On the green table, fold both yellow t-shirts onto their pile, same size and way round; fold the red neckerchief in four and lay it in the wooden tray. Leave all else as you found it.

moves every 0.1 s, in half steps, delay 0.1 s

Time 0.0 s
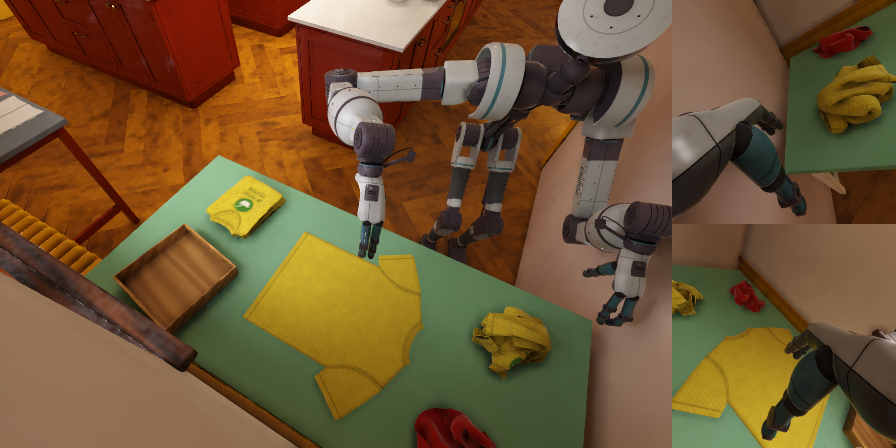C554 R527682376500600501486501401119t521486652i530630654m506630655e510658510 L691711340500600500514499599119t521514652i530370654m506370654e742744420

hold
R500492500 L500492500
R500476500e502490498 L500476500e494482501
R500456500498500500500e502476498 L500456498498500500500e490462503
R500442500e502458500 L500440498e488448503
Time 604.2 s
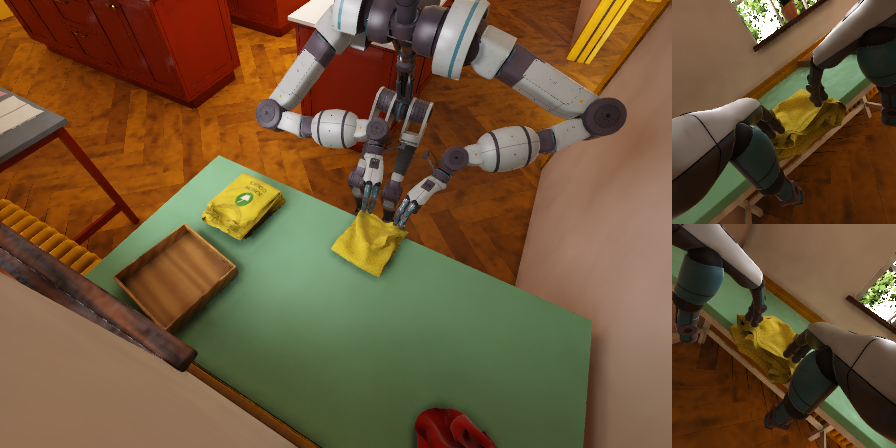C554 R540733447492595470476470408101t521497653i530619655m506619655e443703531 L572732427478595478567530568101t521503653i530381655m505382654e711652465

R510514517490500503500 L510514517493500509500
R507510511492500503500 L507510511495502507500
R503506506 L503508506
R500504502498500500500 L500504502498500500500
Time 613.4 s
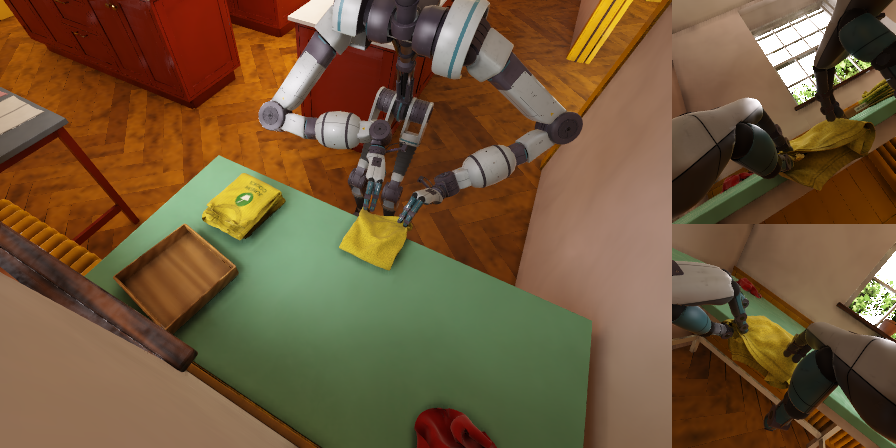C554 R541736450489592462475460412111t521492653i530624655m506623655e445706533 L569736425441553439537585538007t521457654i531431657m505427656e711683495

R502504502494500503500m500507500 L503504506t500557497i499444498m501445498
R500500502494500503500 L502502504
R500502504494500501500 L502504504t500518496i500481495m501485496
R502502502494500501500t500499500 L502504504
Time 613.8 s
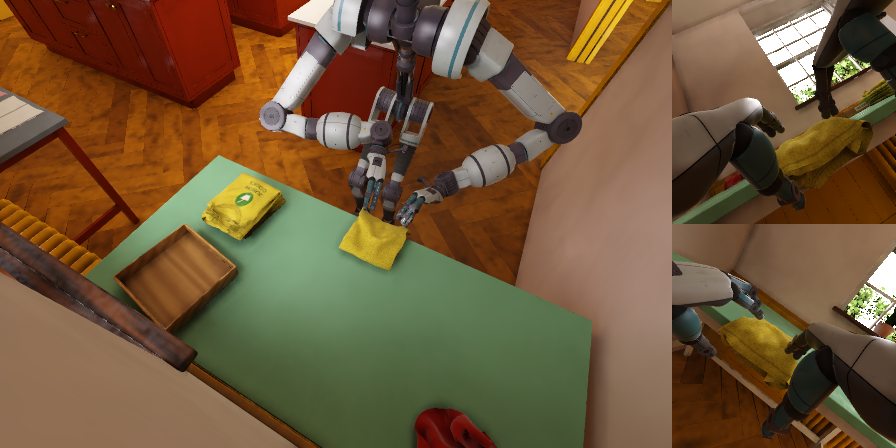C554 R542736450488590458476457413119t521487652i530630654m506630655e445707534 L570737426442553439536585539118t521512652i530375655m506372655e711683496

R502502502494500503500 L505504506i500495499
R502502502494500503500 L504504504m500499500
R500504500492500503500 L502504504
R500506500490500503500 L502506502
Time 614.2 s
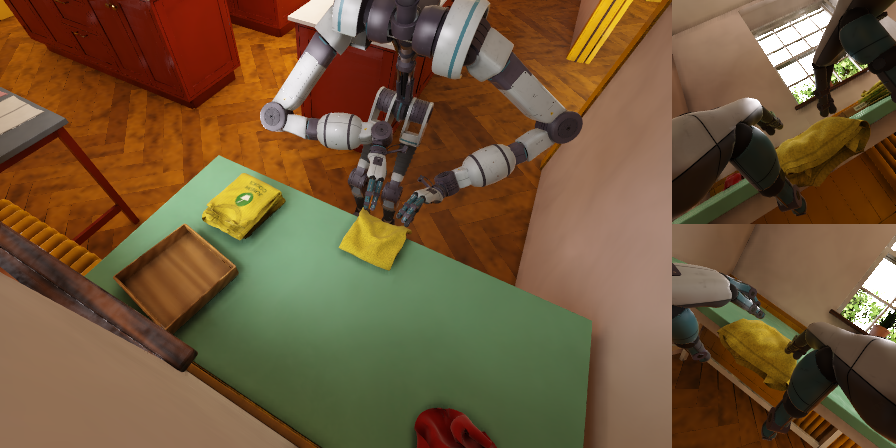C554 R542737450487588454476452415119t521486652i530630654m506630655e445707535 L570738426442553439536585539119t521514652i530370653m506370654e712683496

R498506500488500503500 L502506504498500500500
R498506500488500503500e498502504
R498508500488500503500 L502506504
R500508498488500503500 L502506502500500502500
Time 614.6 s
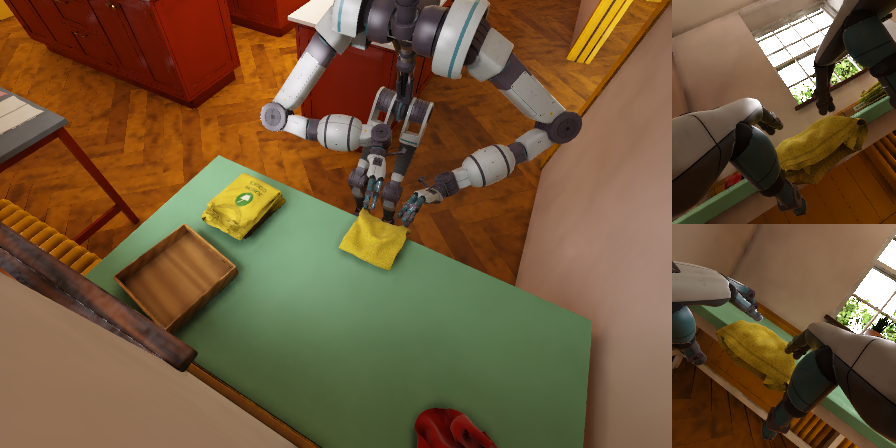C554 R542738450485584447478445419119t521486652i530630654m506630655e445708536 L571739427441552438536585538119t521514652i530370653m506370654e712683496

R500510498488500503500 L502506502498500502500
R500508500486500503500 L502506502
R500508500486500503500 L502506504
R498508500486500503500e500502504 L502506504
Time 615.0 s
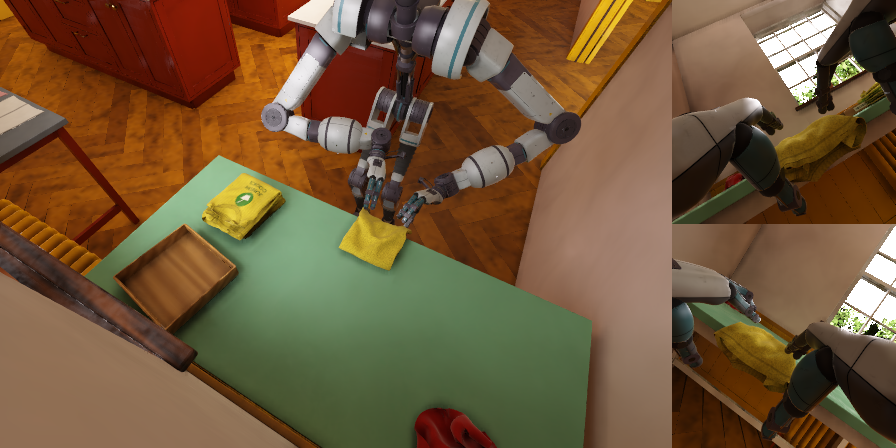C554 R541739449483578440479438425119t521486652i530630654m506630655e446709538 L571740427441551438535586537119t521514652i530370653m506370654e711683497

R498510500488500503500e500500502 L502506504
R498510500488500503500 L502506502498500502500
R500508498488500503500 L502506502
R500508498486500503500 L500506502498500502500
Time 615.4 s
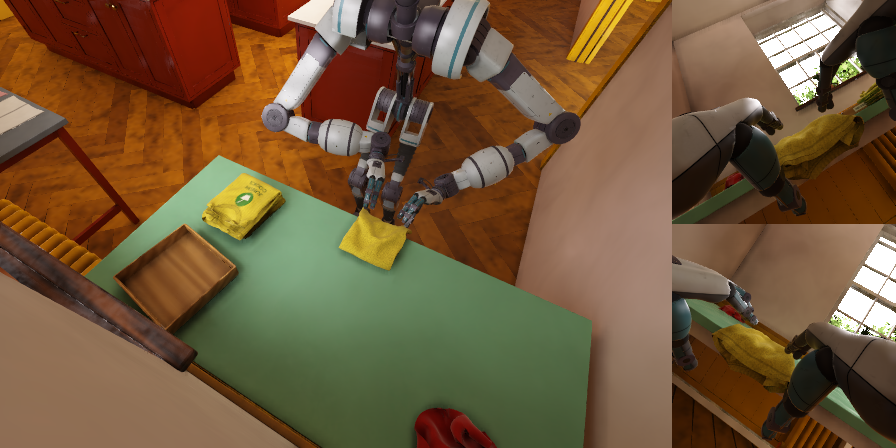C554 R541740449481572434480431430119t521486652i530630654m506630655e446710539 L572741428440550437535586537119t521514652i530370653m506370654e711684497

R500506498486500503500 L500506500498500502500
R498508496488500505500 L500506498496500502500
R498506496488500505500 L500506498496500502500
R497506494488500503500 L498506498496500504500
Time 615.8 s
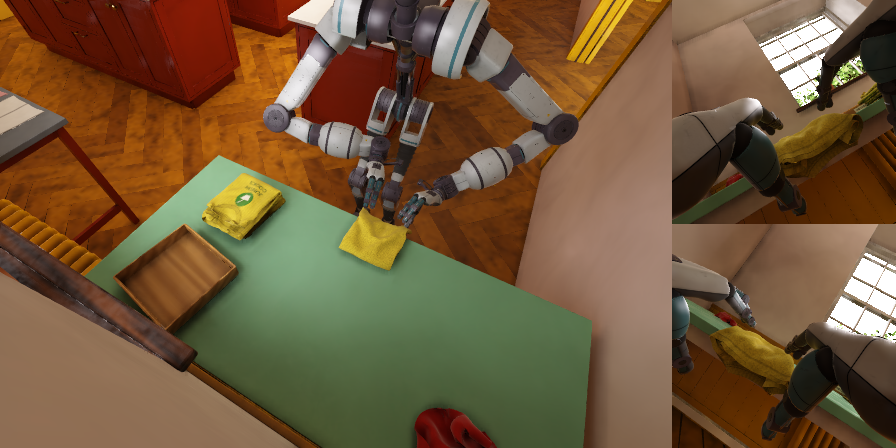C554 R541741448479566427482425437119t521486652i530630654m506630655e447711540 L571742428440548436533588535119t521514652i530370653m506370654e710686497

R498506496486500503500e502500496 L498508498
R498506496486500503500 L500508498496500502500
R495508494488500503500 L500506498496500502500
R495508494488500503500 L500506500496500504500
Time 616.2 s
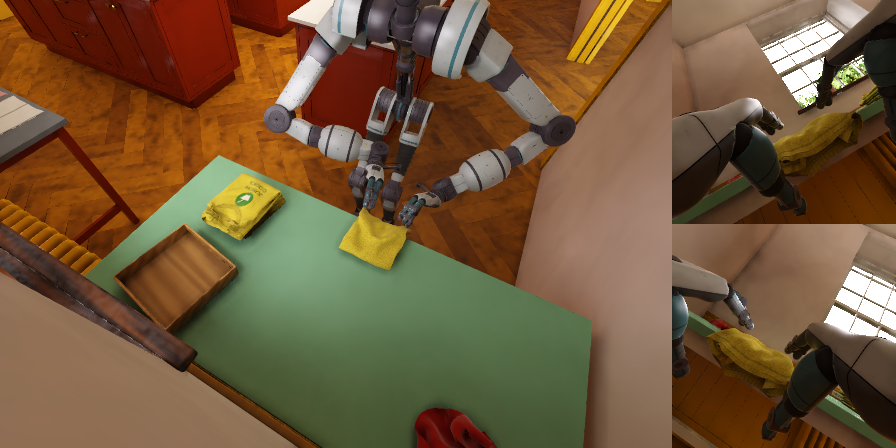C554 R540742447478559422484419444119t521486652i530630654m506630655e448711539 L571743428439545435531589533119t521514652i530370653m506370654e709688498

R497506494488500503500 L500506498
R498506496486500503500 L500506498496500502500
R498506496486500503500 L500506498496500502500
R498508496488500505500 L500508498496500504500
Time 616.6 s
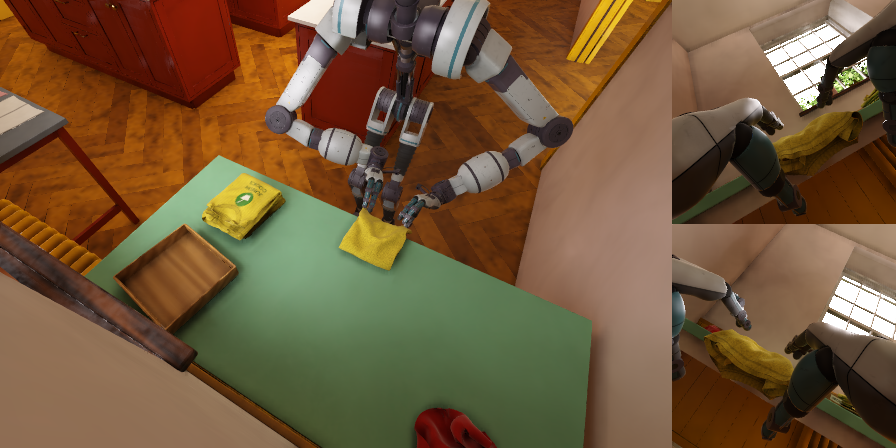C554 R539743446477551417486414451119t521486652i530630654m506630655e449712540 L571744427438542434529591530119t521514652i530370653m506370654e708689498

R495506490488500503500 L495506494496500504500
R493506487488500503500e505498490 L493504491496500504500
R493506485486500503500e505498488 L491500489494500505500
R493504485486500505500e505498488 L491500487494500505500
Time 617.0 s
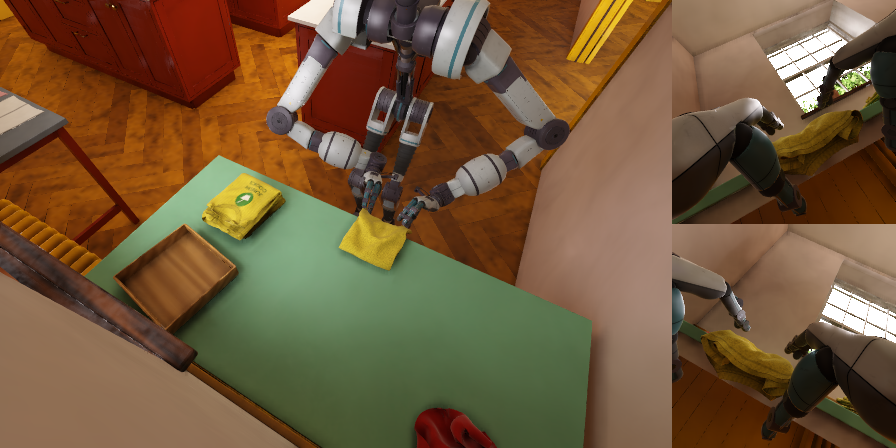C554 R538744443476543413488410459119t521486652i530630654m506630655e450712538 L570745426436538433526592528119t521514652i530370653m506370654e706692498

R493508485488500503500 L491502487494500505500
R491506485488500503500 L489502485495500507500
R491506487488500503500 L491502485495500507500
R491506485488500503500 L489500487494500505500
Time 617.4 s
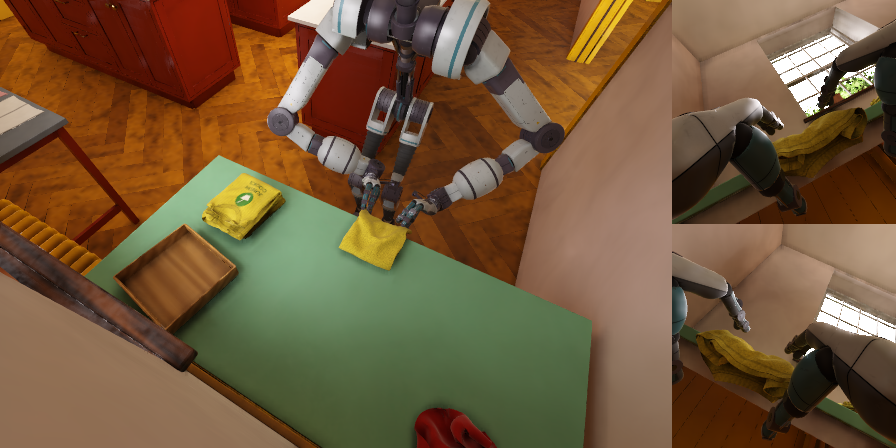C554 R537745440475534410491406467119t521486652i530630654m506630655e451713537 L568745423435533432523594524119t521514652i530370653m506370654e703696497

R492502483490500503500 L491500485496500502500
R492502481 L488500483496500504500
R492498481496500502500 L488498483
R490500481496500500500e499494486 L486498483498500502500
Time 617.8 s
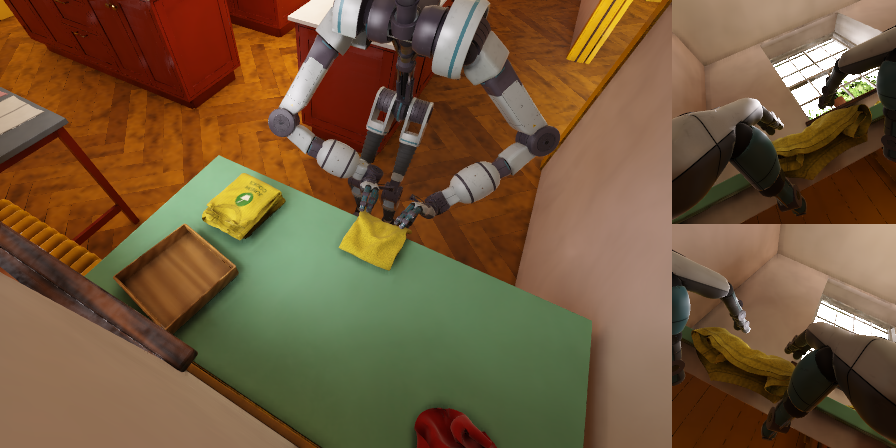C554 R535745437474530408492404472119t521486652i530630654m506630655e452712535 L566745420434529431520596521119t521514652i530370653m506370654e700699496

R490498481496500500500 L486498483498500502500
R490500481 L486498483496500502500
R490498481496500502500 L486496481496500502500
R490498483 L488498483498500502500
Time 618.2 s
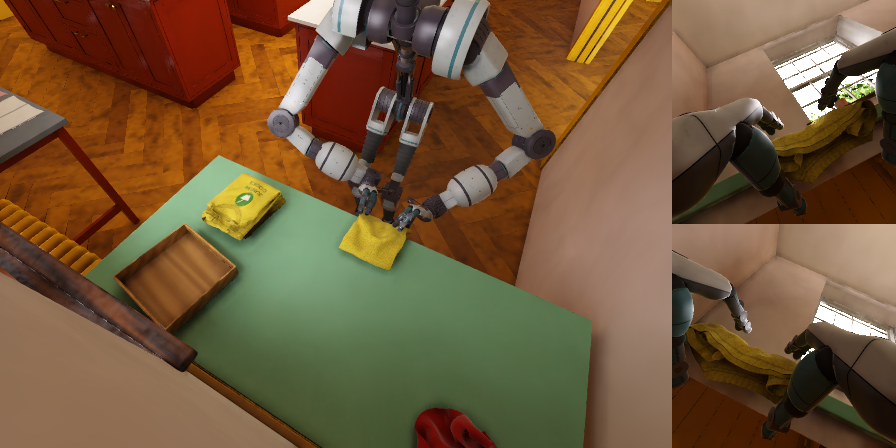C554 R533745433474527407493404474119t521486652i530630654m506630655e452711533 L563744416434527430519596519119t521514652i530370653m506370654e697701494

R495498488 L493500491
L498500496
hold
hold
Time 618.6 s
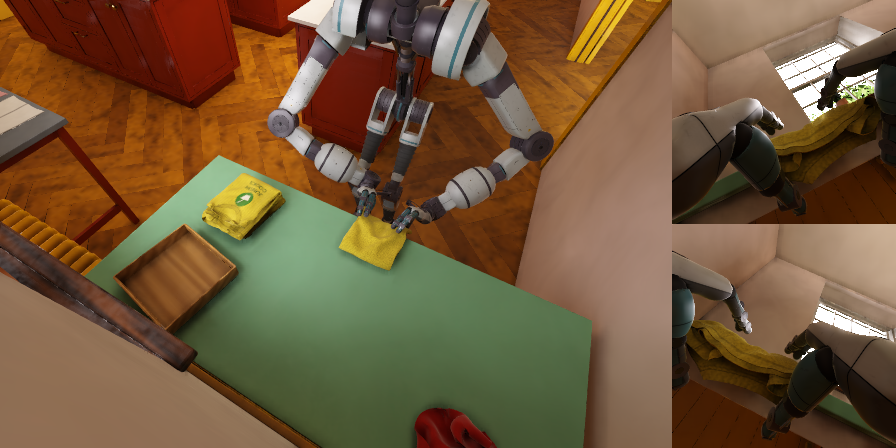C554 R532744431474526407493403475119t521486652i530630654m506630655e452711532 L562744415434526430518596519119t521514652i530370653m506370654e696702493

hold
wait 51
R500500500498502500500t500507502i500494501m500497500 L500498500498500500500t500491502i500503501m500504501
Rt500511502i500491501m500494500 L500498500498500502500t500488502i500506501m500507500
R500498500498500500500t500513501i500489501m500491500 L500496500498500502500t500485501i500509501m500510500
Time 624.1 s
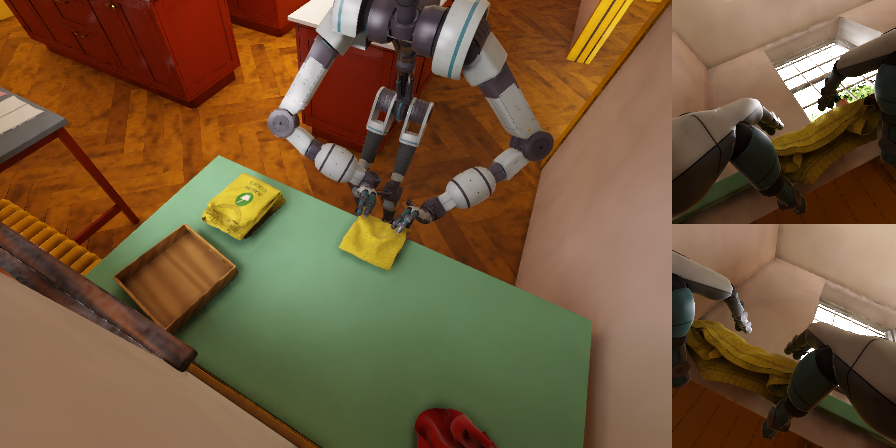C554 R532744431474525407493403476113t521492653i530624655m506627655e452712533 L562744415433525430518597518113t522507653i530373654m506373655e696702493

R500496498498500500500t500512500i500490500m500490500 L498496500498500502500t500487500i500510500m500511500
R500494498498500500500t500509500i500490500m500489500 L498494500t500489500i500510500m500511500
R500494500498500500500t500509500i500489500m500489500 L498496500t500490500i500510500m500511500
R500492502t500510500i500489500m500489500 L500494500498500500500t500490500i500510500m500511500
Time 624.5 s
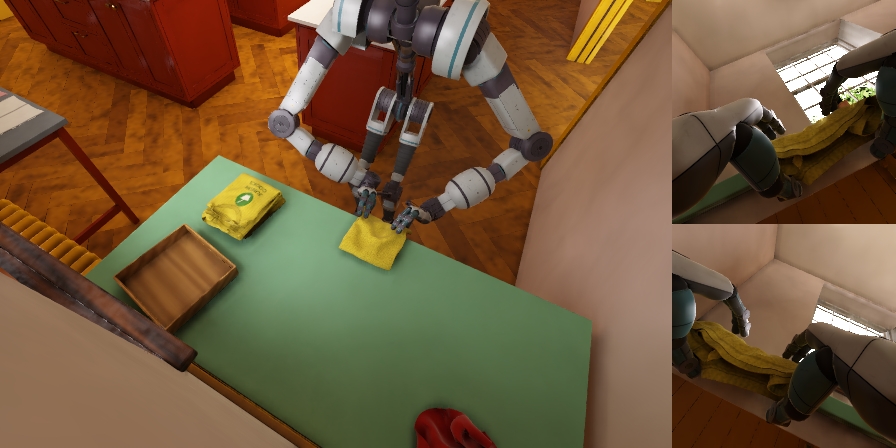C554 R532743431474524407493403477087t522505654i530610655m506614655e452711532 L562743415433524430517597518085t522492653i530387655m506387654e696703493

R500492502498500500500t500510500i500489500m500489500 L500494502t500489500i500511500m499511500
R500492502t500510500i500489500m500489500 L502492502t500491500i500511500m499511500
R500492502498500500500t500509500i500495500m500489500 L502492504500500502500t500498500i500511500m500511500
R500492504t500502500i500495500m500495500 L502492502t500499500i500505500m500505500
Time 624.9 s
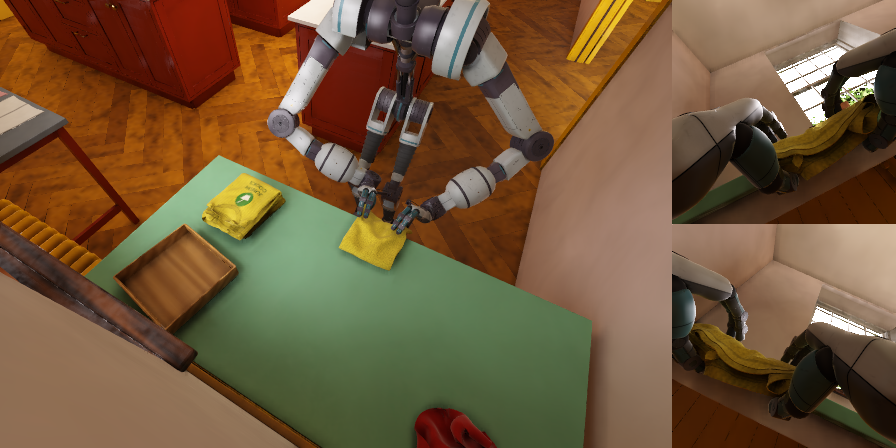C554 R532742432474523406493403478062t521517654i530598655m506600655e452711533 L562741415433523429516597517061t522481653i530400655m506401654e696702493

R502492504t500501500m500495500 L500494502498500502500t500498500i500504500m500504500
R500492502498500500500t500497500i500499500m500499500 L502492502i500502500
R502494502t500506499i500496499m500497499e499494494 L502492504t500495500i500505500m500503500
R500494504t501514498i500491499m500495499 L502492504t500488499i500510499m500505499
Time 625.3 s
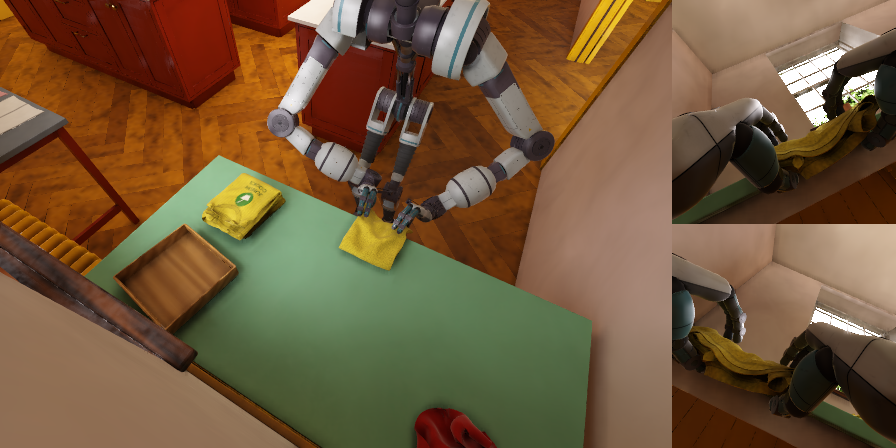C554 R533740432474522406493403479058t522518654i530595655m506596655e451711532 L562740416433522429516597516055t522480653i530405655m506405654e697701493

R503494506t501520497i500488498m500493498 L502494504t501485498i500512498m500507499
R503496506t501513498m500494499 L503496506t499502500i500497500m500498500
R505496506t500505500i500495500m500495500 L503494506t499508501m500496501
R503496506t499498501i500500501 L503494506t499509501
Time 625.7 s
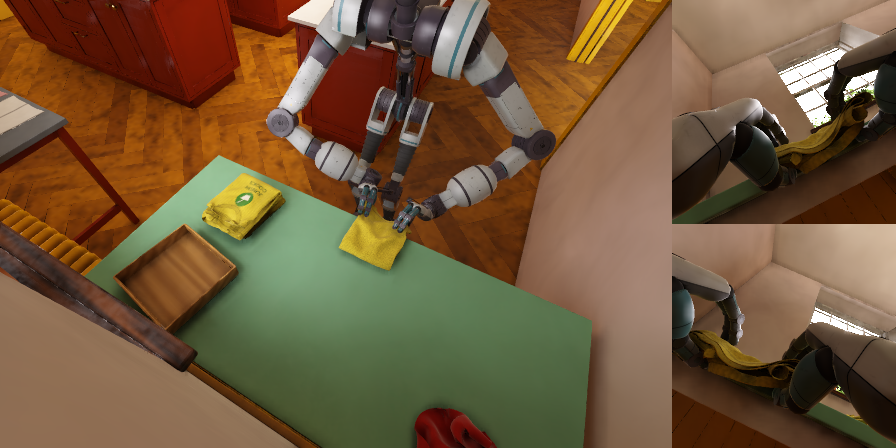C554 R533739433474522406493403479032t523534651i530584653m506589653e451710532 L563739416433522429515598516049t521477653i530408654m506406654e698700494

Rt499496501m500498501 Lt500504500
Rm500498501
Lt500499500
Rt500498500 L500500500t500499500
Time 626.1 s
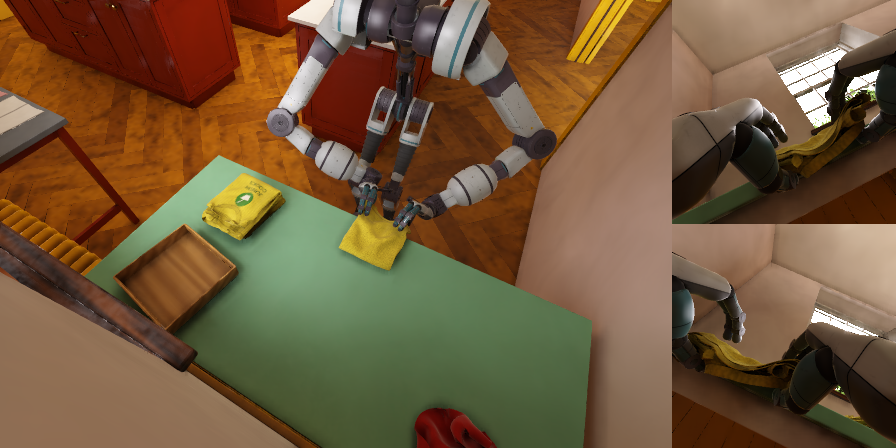C554 R533739434474522406493403479034t522530652i530584654m506586654e451710533 L563739417433522429515597516055t521480653i530405655m506405655e698700494

Rt500499501m500499500 Lt500498500i500501500m500501500
Rt500504500i500497500m500498500 Lt500495500i500504500m500505500
R500498502t501512498i500492499m500496499 L502500502t500494500i500505500
R502498504t501516496i500489498m500494498 L502500504i500505500m500505500
R503498506502500500500t501514497i500490498m500493499 L504498504t500495500i500505500m500505500
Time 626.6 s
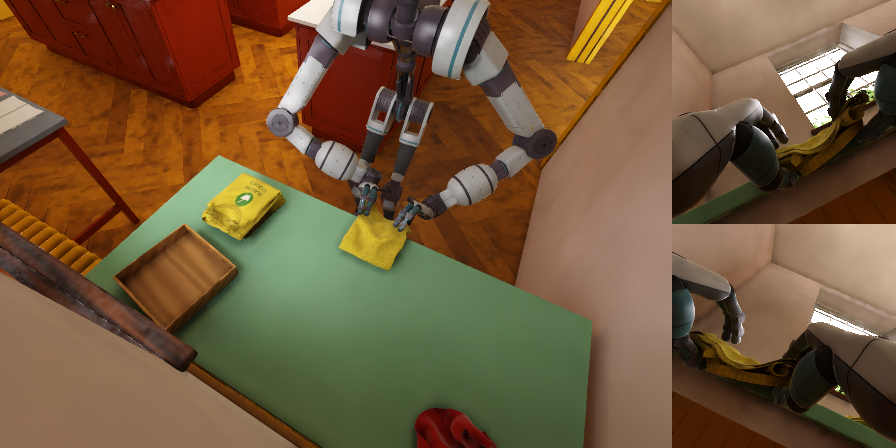C554 R533739434474522406493403479020t522539651i530577653m506582653e451710533 L563738417433522429515597516045t521475654i530410655m506410655e698700494

R503498506t500510498i500493498m500494499 L504498504502500498500t500496500i500505500m500505500
R501496506t500506499i500495499 L504498504t500496500i500505500m500505500
R503496506t500506499i500494499m500496499 L503498506t500495500i500505500m500505500
R503498506502500500500t500506499i500493499m500496500 L503498506t500495500i500505500m500505500
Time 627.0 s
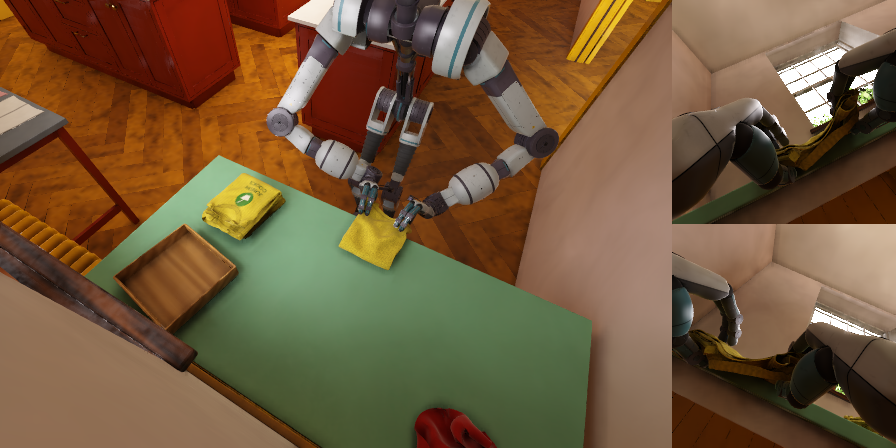C554 R534738435474523406493403478008t523547650i530573653m506576653e450710533 L564738418433524429516597517034t522470654i530416655m506416655e699699494

R503498506t500507498m500496499 L502498504502500500500t500495500i500505500m500505500
Rt500508498i499492498m500496500 L502498504t500495500i500505500m500505500
Rm500496499 Lt500495500i500505500m500505500
Rt501509497i500491497 Lt500494500i500505500m500506500
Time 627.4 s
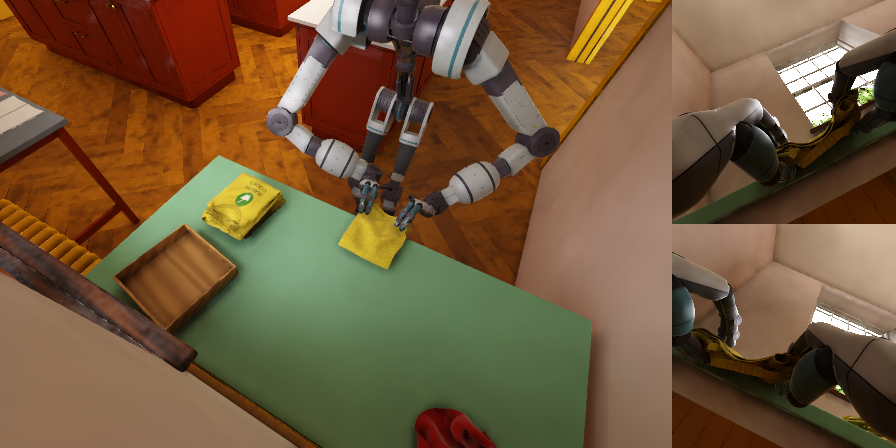C554 R534738436474524407493403477005t522547651i529572653m506573653e450711534 L564738419433524430517597518022t522465654i530422655m506422655e700698494

Rt501510497m500496499 Lt500494500i500505500m500506500
Ri500490497 Lt499494500i500505500m500506500
Lt499494500i500506500m500506500
Rt500511497m500496499 Lt499494500i500506500m500506500
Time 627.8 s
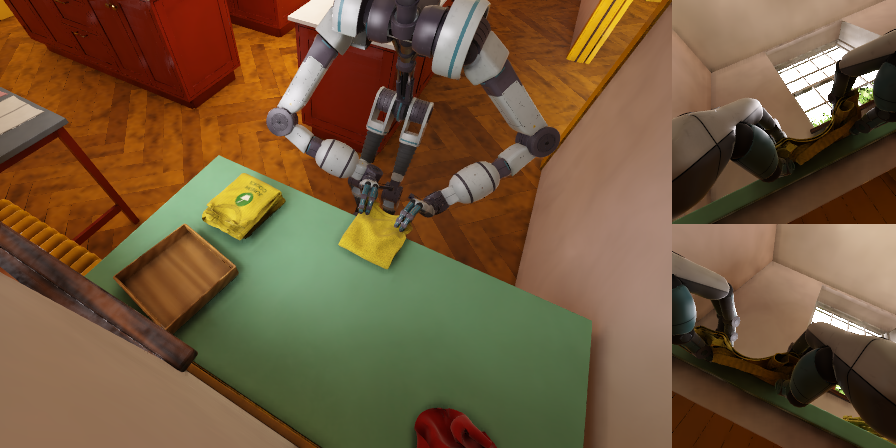C554 R534738436474524407493403477005t523547651i530572654m506572653e450711534 L564738419433524430517597518010t521458654i530428655m506429655e700698494

Lt500493499i500506499m500506499
Ri500490497 Lt500492499i500507499m500507499
Rt500512496i500489496m501496498 Lt500496499i500507499m500507499
Rm501495498 Li500502499m500507499
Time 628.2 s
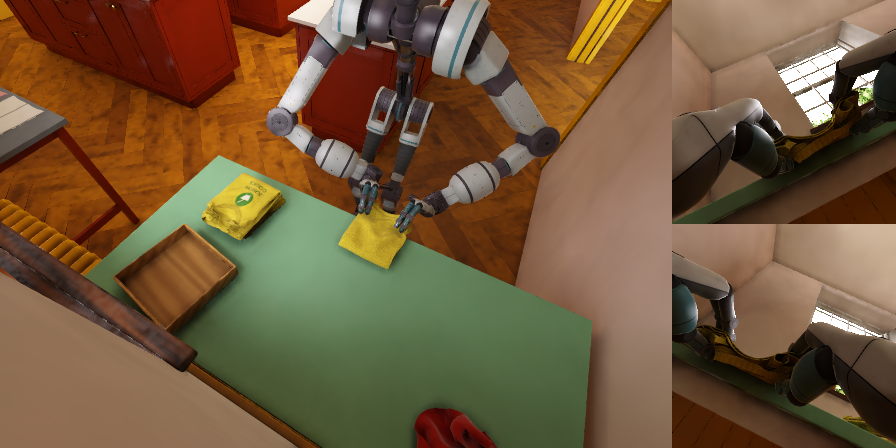C554 R534738436474524407493403477004t523547651i530572654m506571653e450711534 L564738419433524430516597518004t521457655i530431656m505433656e700698494

Lt501490497i500506498m501504498
Lt501481495i500510497m501505497
Lt502475492i499515495m501507496
Lt502475492i499515494m501508496
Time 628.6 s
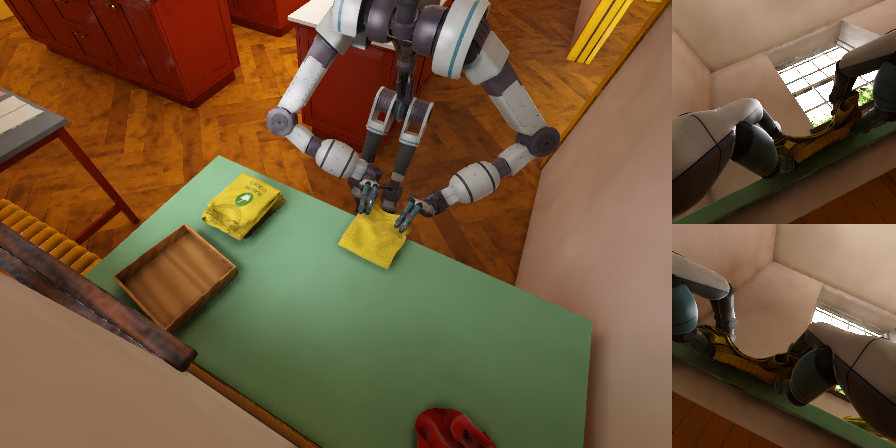C554 R534738436474524407493403477004t523547651i530571654m506571653e450711534 L564738419433524430516597518002t521456654i530432656m506434656e700698494

Li499515494
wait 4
R500486500506498497500 L500486500504500498500
R500470500510498495500 L500472500510500495500
R498448500515500493500e474478500 L502452498515500491500
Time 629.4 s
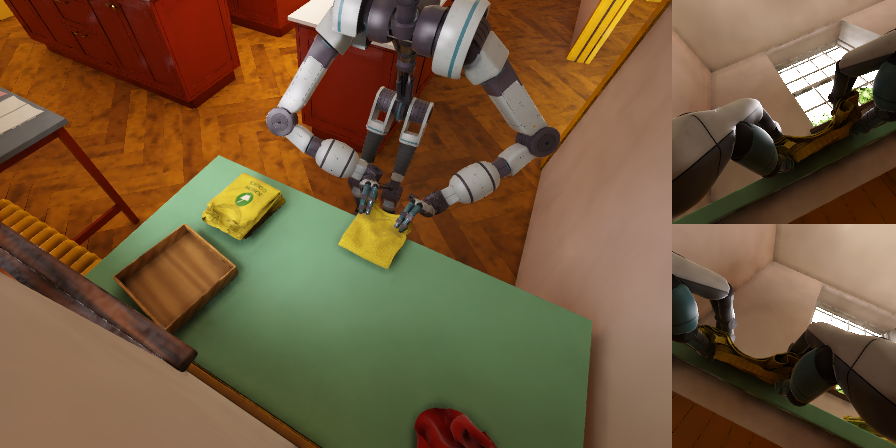C554 R534736436475526407492404475004t523547651i530571654m506571653e449709534 L564736419433526430517597519002t521456654i530432655m506434656e702696494

R496440500519500490500e472476498 L500440496519500488500
R496432498521500488500e470472499 L499432494519500488500
R496436496521500488500e474476498 L497434494521500488500
R493436493521500488500e476474496 L495436492521500488500
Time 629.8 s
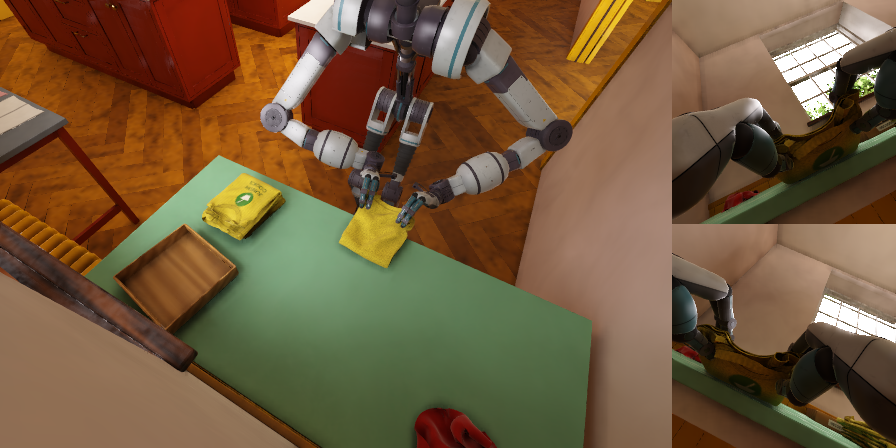C554 R534725436477540411486409462004t523547651i530571654m506571653e443705534 L565726418436540434524592532002t521456654i530432655m506434656e708686492

R491438487521498488500e477474492 L493438487521500488500
R488438481521498488500e479470486 L488438479521500488500
R484440475521500488500e480470482 L486440473521500486500m500508496
R481438470521500488500e482466477 L481438470521500488500
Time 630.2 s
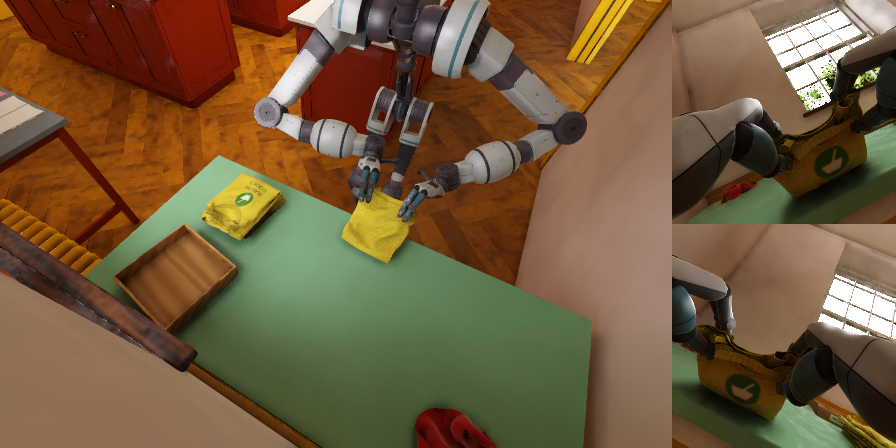C554 R532714433481555418479417449004t523547651i530571654m506570653e439699531 L563714415440554442532583545002t521456655i530432655m506434655e712676485

R481442468521500488500i499489497e482464475 L481442468521500488500
R479442468521500488500e484462473 L481442468521500488500
R479442468521500488500t501513496e484462473 L483442467521500486500
R479440468521500488500t501514496i500489496m500496499e484460473 L481442468521500488500
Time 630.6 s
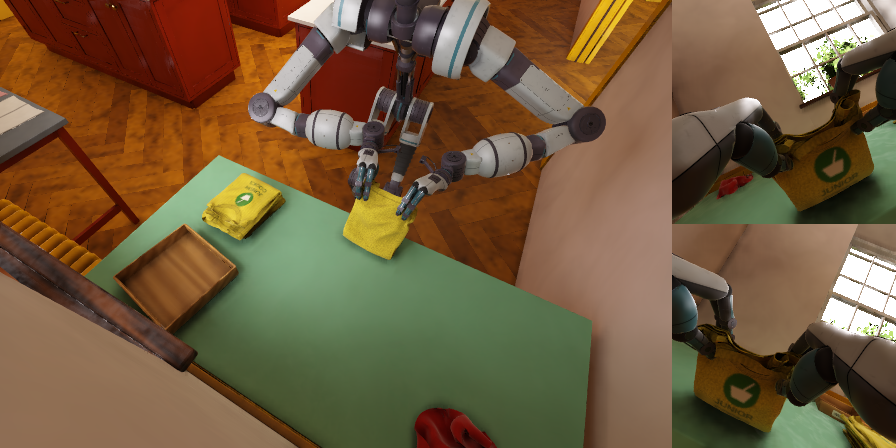C554 R528703427486567428472427438004t523546652i530570654m506570653e435692526 L559703409445567451539573556002t521456655i530432655m506435655e711662469

R477440466521500488500e484458473 L481444466521500488500
R475442468521500488500t501515495i500489496m500496499e484456473 L477444466521500488500e480474454
R473442468521500488500m500495498e482454475 L477442466521498488500e475498462
R471444470519500488500t501516495i499488496e482454477 L475444470521498488500e471514464
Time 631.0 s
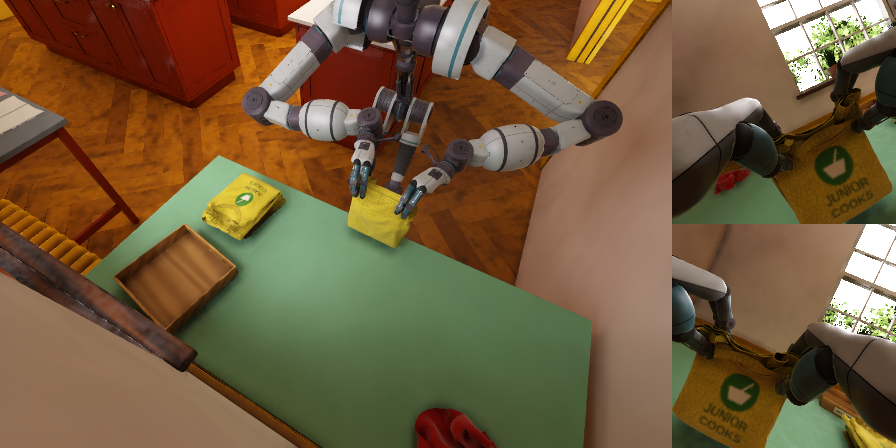C554 R524692420492578438466440428004t523546652i530570654m506569653e432683521 L555692402451578461544561566002t521456655i530432655m506435655e707656460

R471446472519500488500e484454479 L476444474521500488500e467518463
R474452482517500490500e485460485 L476452482519500490500e465524465
R475452490515500493500t501517494m500495498e483462489 L475454490515500493500e463522465
R470454501511500493500e480466502 L472456498511500493500e458522461
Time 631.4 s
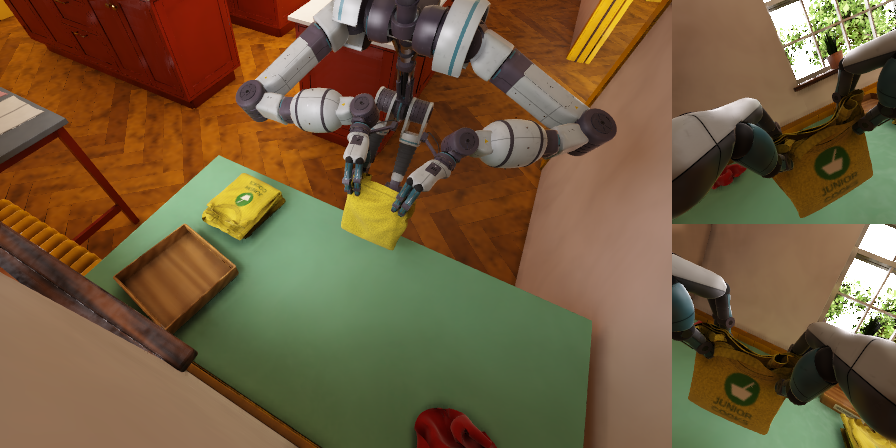C554 R519682416498586449462452421003t522545653i530569654m506569653e429675518 L550682398457586472548548573002t521456655i530432655m506435655e700660452

R462456505510500495500e475466510 L466458505509500493500
R455460510508500495500e468468523 L457460510510500495500
R447462515508500495500i500488496e464466529 L449462515508500495500
R444464521510500495500e461466540 L444464521508500495500
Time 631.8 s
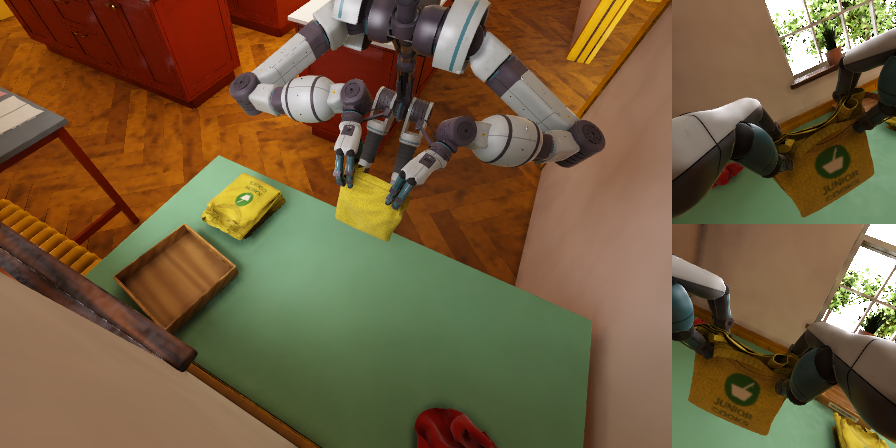C554 R511674417502589454461459418003t522545653i530569654m505568653e424668521 L543674399460589478550541576002t521456655i530432655m506435655e688666443

R442466523510500495500e462468546 L442466523508500495500
R450470522508500497500e467472541 L452472522508500495500
R464482519506500497500e475480532 L464482519506500495500
R481490512 L481490510
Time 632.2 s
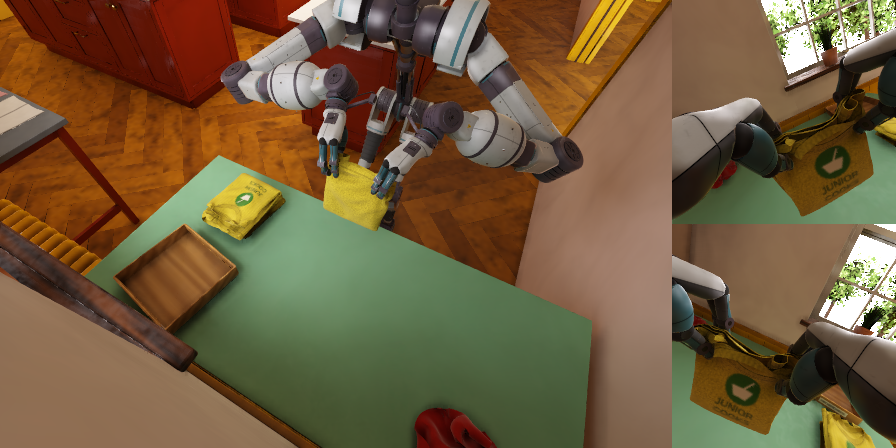C554 R501668422504591460460465416003t522545653i530569655m505568653e417663529 L533668404463591483551535578002t521456655i530432655m506435655e673672435

hold
L502500500
hold
hold
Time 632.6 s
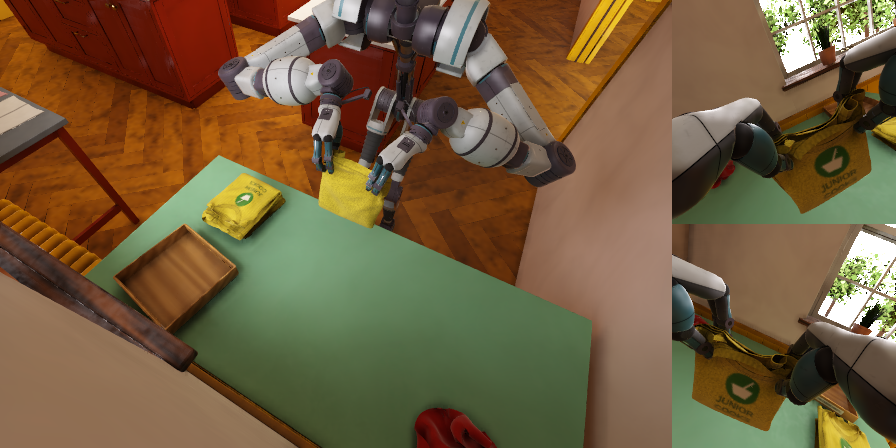C554 R499667423505592460459465416003t522545653i530569655m505568653e417662530 L531667405463592483551535578002t521456655i530432655m506435655e672672434

hold
hold
hold
hold
